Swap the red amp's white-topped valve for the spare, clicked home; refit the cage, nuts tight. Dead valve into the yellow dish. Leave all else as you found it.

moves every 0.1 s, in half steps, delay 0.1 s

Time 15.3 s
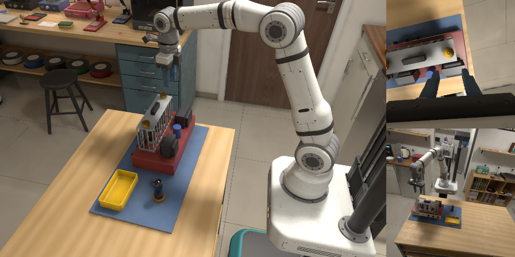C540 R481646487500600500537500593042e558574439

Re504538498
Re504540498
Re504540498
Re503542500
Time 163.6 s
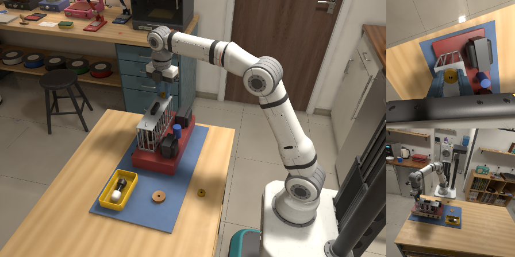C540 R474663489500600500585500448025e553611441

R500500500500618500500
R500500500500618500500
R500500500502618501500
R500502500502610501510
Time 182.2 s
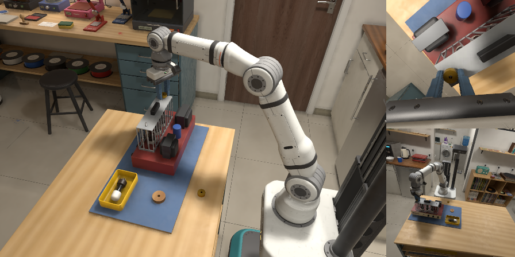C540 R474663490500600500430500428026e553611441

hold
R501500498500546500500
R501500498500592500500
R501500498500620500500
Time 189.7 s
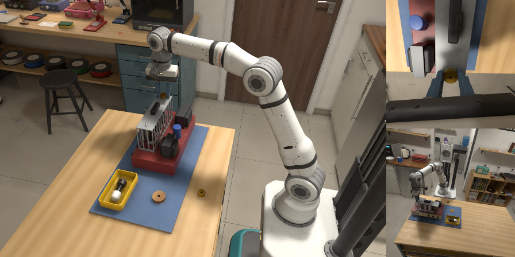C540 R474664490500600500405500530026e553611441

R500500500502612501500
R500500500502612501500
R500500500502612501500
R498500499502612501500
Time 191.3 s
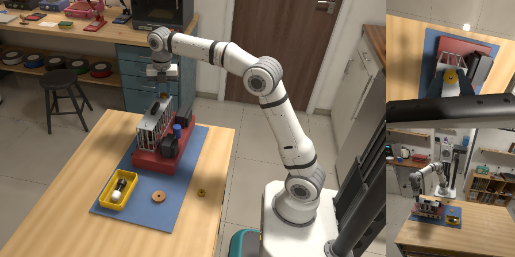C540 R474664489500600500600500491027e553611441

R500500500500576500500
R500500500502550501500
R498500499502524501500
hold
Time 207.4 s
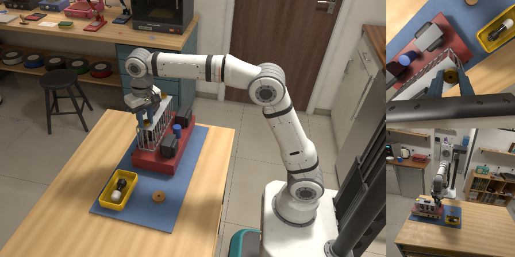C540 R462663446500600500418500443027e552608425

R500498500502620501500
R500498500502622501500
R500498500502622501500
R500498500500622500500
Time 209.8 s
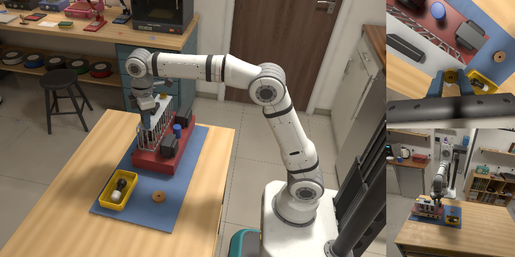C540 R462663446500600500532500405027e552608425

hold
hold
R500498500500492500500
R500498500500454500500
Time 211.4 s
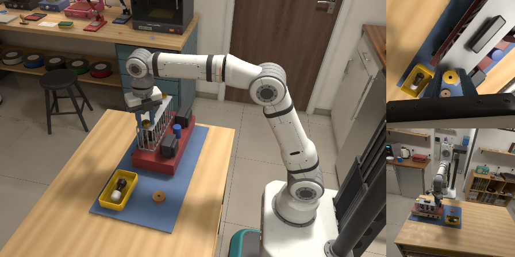C540 R462663446500600500577500564034e552608424

R502498501498380499500
R502498501500378500500
R500500500500378500500
R501500498500380500500
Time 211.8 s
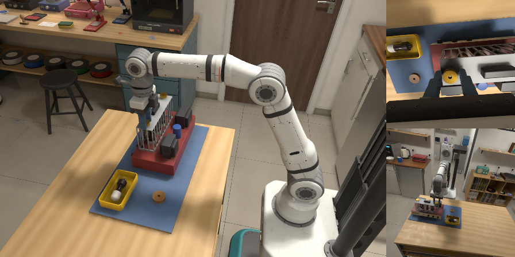C540 R462663446500600500504500600034e552608425

R500500500500380500500
R500500500500380500500
R500498500500378500500
R500500500500380500500
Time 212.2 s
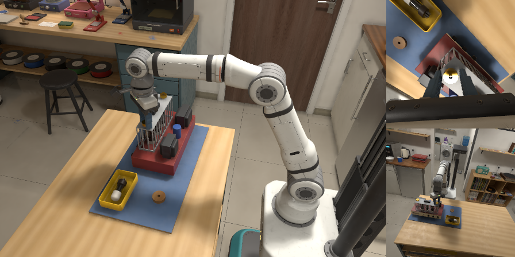C540 R462663446500600500429500571034e552608425

R500500500500380500500
R500500500500380500500
R500500500500378500500
R500500500500378500500
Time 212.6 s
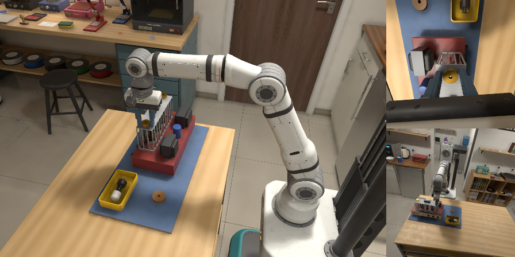C540 R462663446500600500400500506034e552608425

R500498500500380500500
R500498500500380500500
R500500500500386500500
R503500500500424500500
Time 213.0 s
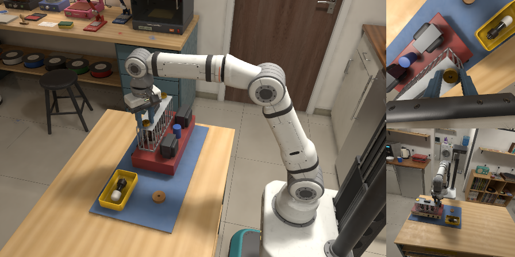C540 R462663446500600500428500430034e552608425

hold
hold
R500500500500500500480
hold
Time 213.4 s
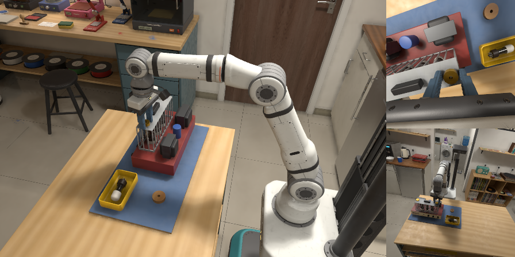C540 R462663446500600500455500410034e552608425

hold
R500498500
hold
hold
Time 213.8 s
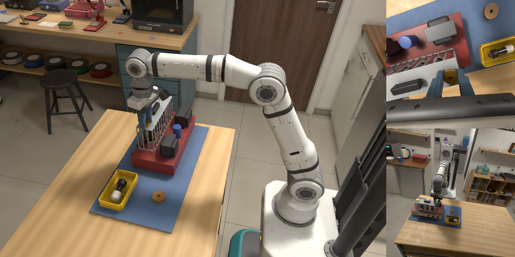C540 R462663446500600500456500410026e552608425

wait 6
R499496502500546500500
R499496502500594500500
R499496502502620501500
R499496502502622501500
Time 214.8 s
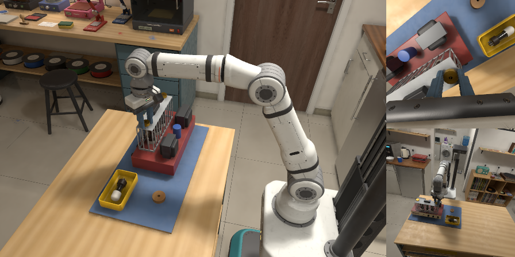C540 R462663446500600499424500434026e552608425

R500496503502622501500
R500496503500622500500
R500496503502622501500
R500496503502622501500
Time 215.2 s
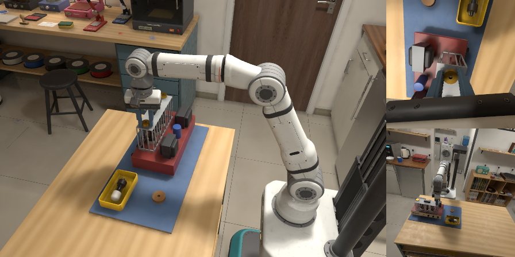C540 R462663446500600499401500512026e552608425

R500496503502622501500
R502496501500622500500
R502498501500622500500
R502498501502622501500
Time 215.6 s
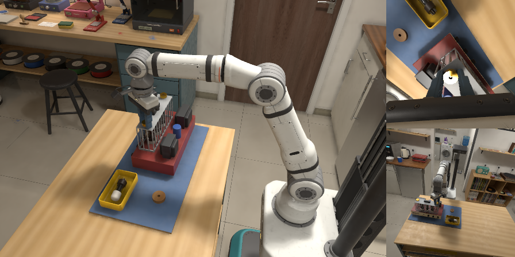C540 R462663446500600500451500587026e552608425

R502498501502622501500
R502498501500620500500
R502498501500620500500
R502498501500622500500
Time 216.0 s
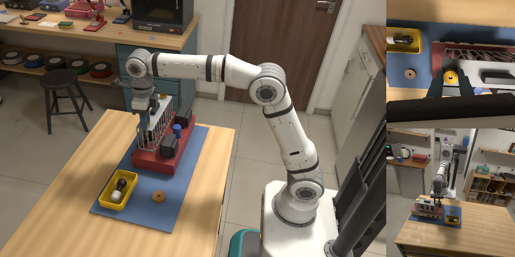C540 R462663446500600500521500598026e552608425

R502498501500622500500
R502498501500622500500
R502498501500620500500
R502498501500620500500
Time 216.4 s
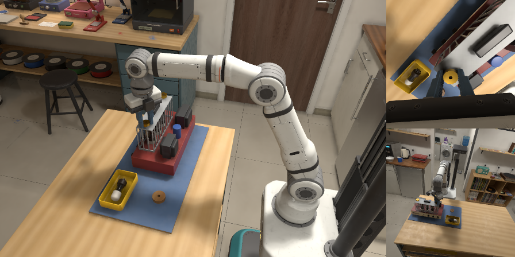C540 R462663446500600500587500550026e552608425

R502498501500620500500
R500498500500622500500
R500498500500622500500
R500498500500622500500
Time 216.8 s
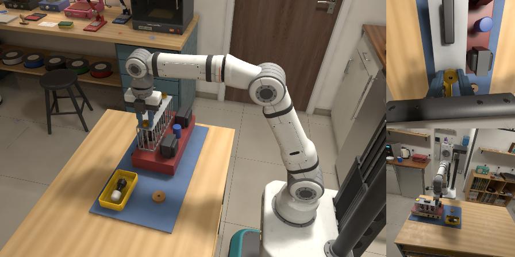C540 R462663446500600500595500469026e552608425

R500498500500620500500
R500498500500620500500
R500498500500620500500
R500498500500614500510
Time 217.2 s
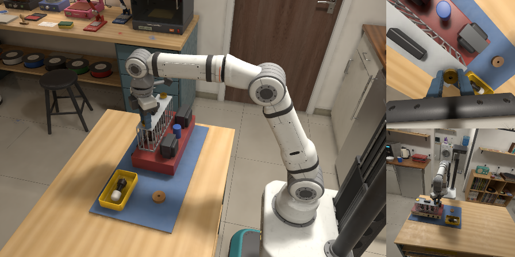C540 R462663446500600500542500409026e552608425

R500498500500576500508
hold
R499498502500506500500
R500500500500492500500
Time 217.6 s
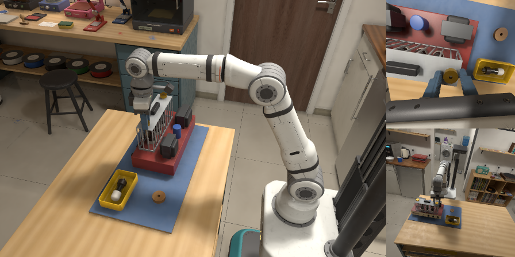C540 R462663446500600500499500400034e552608425

R500500500501454498500
R503498500500410500500
R500500500500384500500
R502500501500380500500
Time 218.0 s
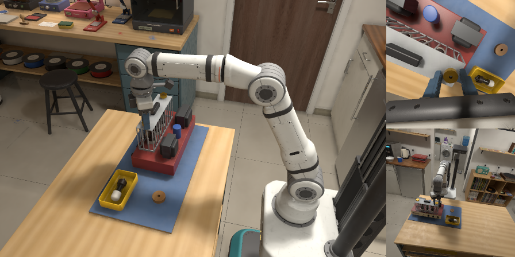C540 R462663446500600500538500407034e552608425

R500500500500380500500
R500500500500380500500
R500498500500378500500
R500500500498378499500
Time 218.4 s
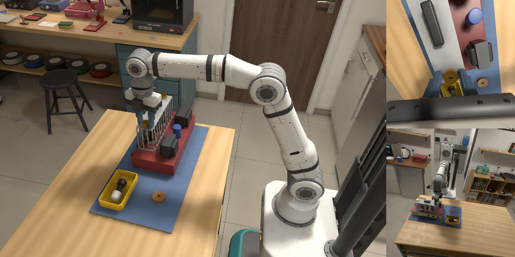C540 R462663446500600500594500465034e552608425

R500500500498380499500
R500500500501380498500
R501498498500380500500
R501498498500378500500
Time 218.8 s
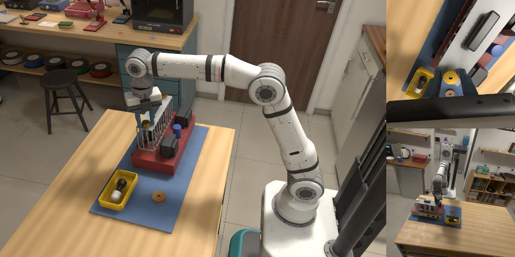C540 R462663446500600500589500546034e552608425

R502500501500378500500
R500500500500378500500
R500500500500380500500
R500500500500380500500
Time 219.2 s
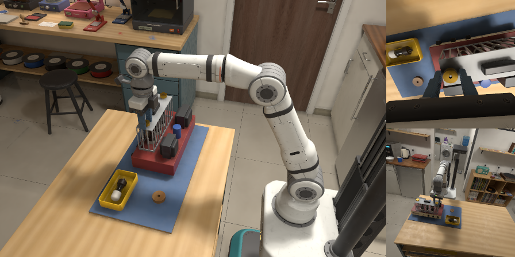C540 R462663446500600500525500597034e552608424

R500500500501380498500
R500498500501380498500
R500500500500380500500
R502500501500378500500
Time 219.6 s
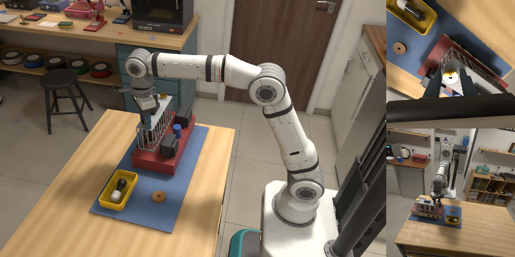C540 R462663446500600500437500578034e552608424

R502498501500378500500
R500498500500380500500
R500500500498380499500
R500500500500380500500
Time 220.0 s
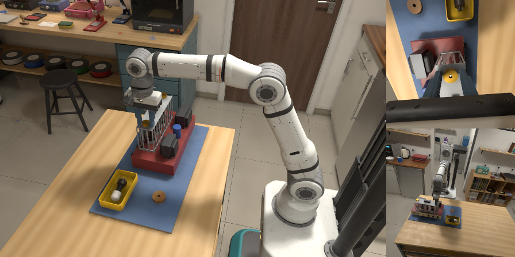C540 R462663446500600500401500517034e552608425

R500500500500378500500
R501500498500378500500
R501500498500378500500
R500500500500388500500
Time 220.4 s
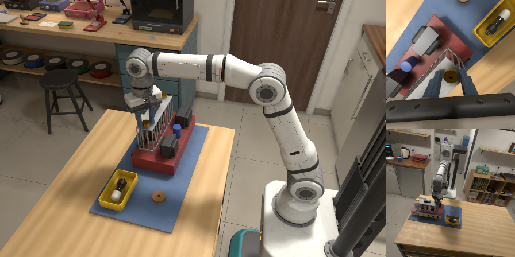C540 R462663446500600500422500438034e552608425

R500498500500426500500
R500498500500468500500
R500500500
R500500500500500500480
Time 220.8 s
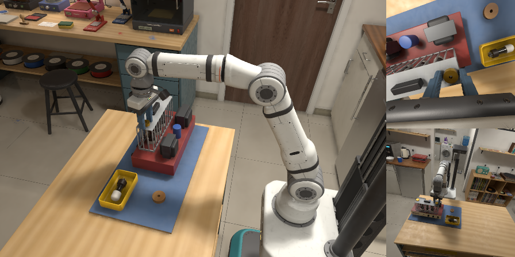C540 R462663446500600500456500410034e552608425

hold
hold
hold
hold
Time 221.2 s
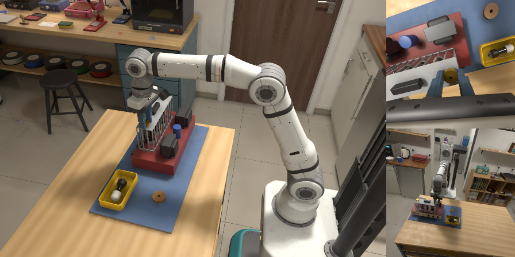C540 R462663446500600500456500410026e552608425

hold
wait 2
R502500501500546500500
R502500501500594500500
R502500501500620500500
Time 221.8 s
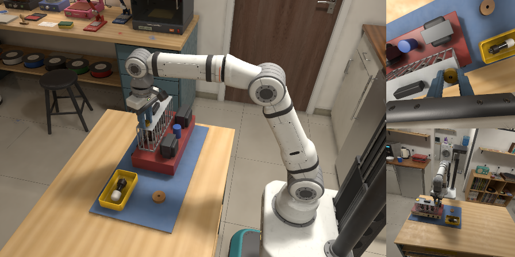C540 R462663446500600500431500427025e552608425

R502500501500620500500
R502500501500620500500
R502500501500622500500
R502500501500622500500
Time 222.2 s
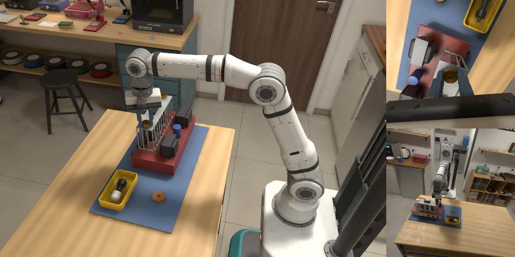C540 R462663446500600500400500502025e552608425

R502500501502620501500
R502500501500620500500
R502500501500622500500
R502500501500622500500
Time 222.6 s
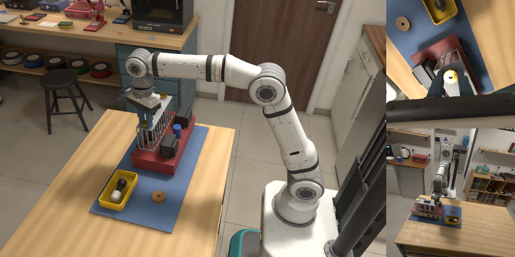C540 R462663446500600500426500568025e552608425

R502500501501620498500
R502500501501620498500
R502500501500622500500
R502500501502622501500
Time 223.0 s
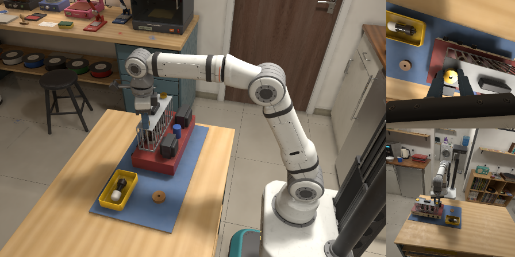C540 R462663446500600499500501600025e552608425

R502500501503622500500
R502500501501620498500
R502500501501620498500
R502500501501620498500
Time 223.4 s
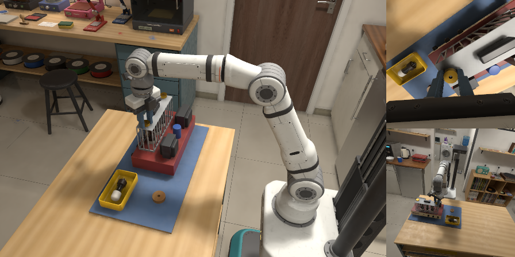C540 R462663446500600500574500567025e552608425

R502500501500622500500
R502500501500622500500
R502500501501622498500
R502500501501620498500
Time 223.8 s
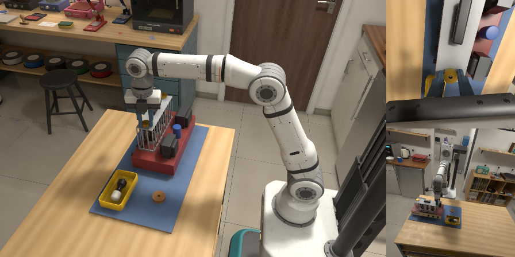C540 R462663446500600500598500479025e552608425

R502500501501620498500
R502500501501620498500
R502500501501622498500
R502500501501622498500
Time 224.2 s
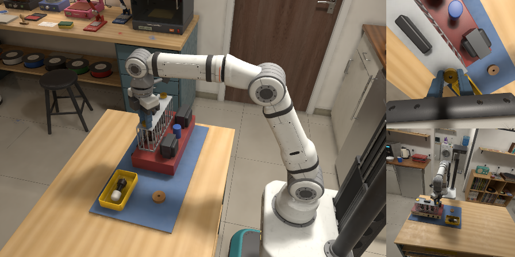C540 R462663446500600499560500420025e552608425

R502500501501614498510
R502500501501574498509
R502500501501532498500
hold
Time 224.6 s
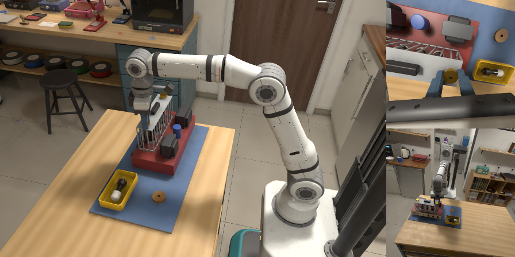C540 R462663446500600500500500400032e552608425

R498500499500492500500
R500498500500456500500
R500498500500416500500
R500500500500392500500
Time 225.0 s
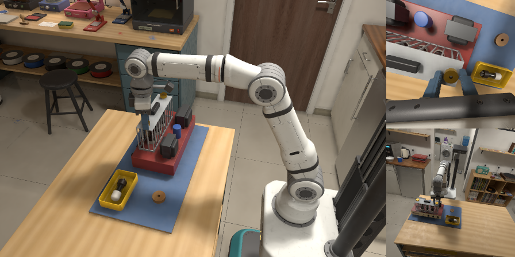C540 R462663446500600500526500403034e552608425

R500500500500388500500
R500500500498388499500
R501498498498388499500
R500500500500388500500
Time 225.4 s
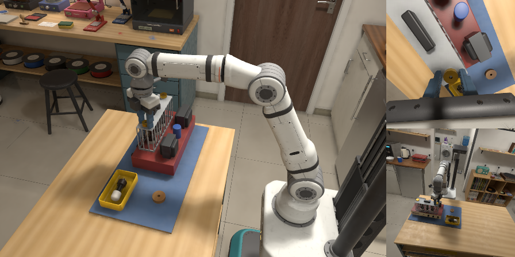C540 R462663446501600500586499449034e552608425

R500500500500386500500
R500500500500386500500
R500500500498388499500
R502500501500388500500
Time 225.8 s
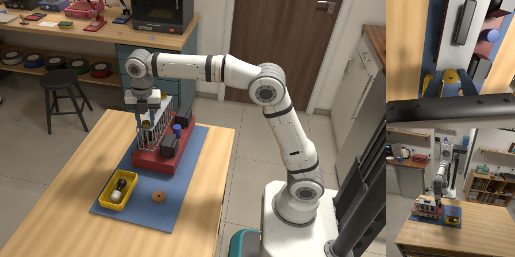C540 R462664446500600500597500524034e552608425

R502498501500388500500
R500498500500388500500
R500498500498388499500
R500500500498388499500
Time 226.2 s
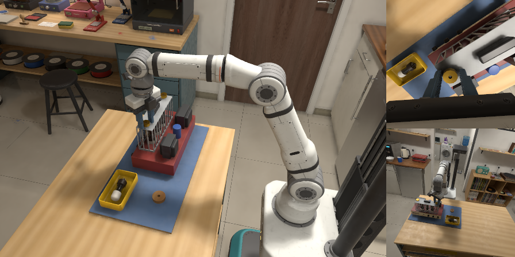C540 R462663446500600500552500585034e552608425

R500500500500388500500
R501500498500386500500
R501500498500386500500
R500500500500388500500
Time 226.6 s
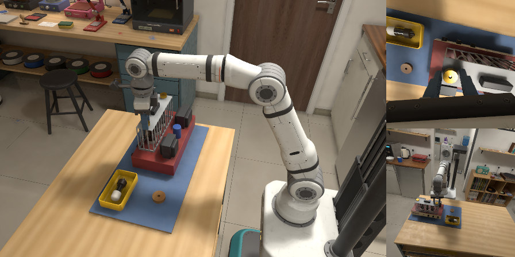C540 R462663446500600500477500597034e552608425

R500500500500388500500
R500500500500388500500
R500500500500388500500
R500500500500388500500
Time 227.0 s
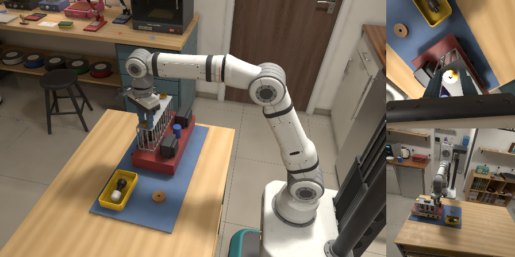C540 R462663446500600500421500562034e552608425

R500498500500386500500
R500498500500386500500
R500500500500388500500
R502500501500388500500
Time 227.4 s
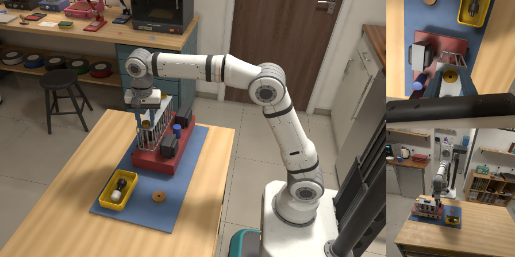C540 R462663446500600500401500489034e552608425

R502500501500394500500
R500498500500430500500
hold
hold
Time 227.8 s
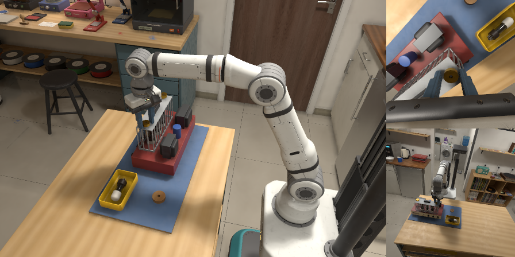C540 R462663446500600500424500435034e552608425

R502500501500500500480
hold
hold
hold
hold
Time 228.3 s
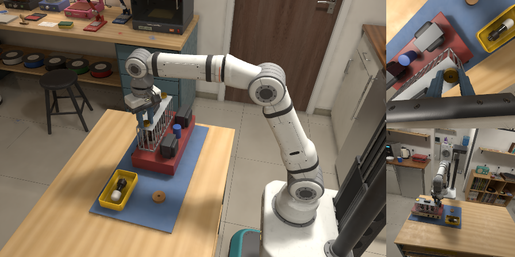C540 R462663446500600500424500434026e552608425

hold
hold
hold
R503500500500544500500
R503500500500590500500
